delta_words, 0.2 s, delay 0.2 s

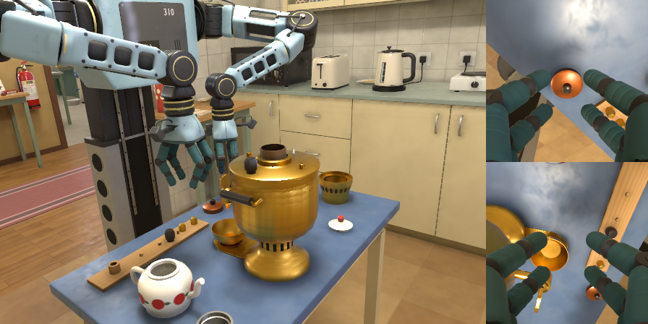R -132 274 716, 0 100 -1, -92 0 40, 33, tips 19 -25 131, 19 25 131, -19 25 131, -19 -25 131. L -66 346 982, 0 100 -1, 19 -1 -98, 28, tips 19 22 131, 19 -22 131, -19 -22 131, -19 22 131. Base. Camera 476, -2 33 95, 100 6 0

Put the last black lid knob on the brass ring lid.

R left 59 down 96 away 47 ccw 26i500500500m500500500r500501500 L right 2 up 2 away 2 tipaway 1 close 1t500500500i500500500m500500500r500500500 B500500500
